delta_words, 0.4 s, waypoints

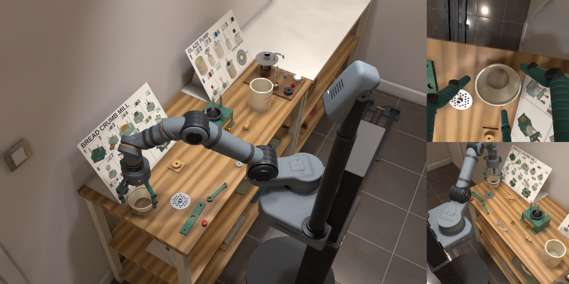R -276 1365 957, 0 100 0, -94 0 -33, 126. Base. Camera 1423, 0 74 67, 100 0 0

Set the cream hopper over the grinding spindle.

R down 12 tipaway 0 B500500500
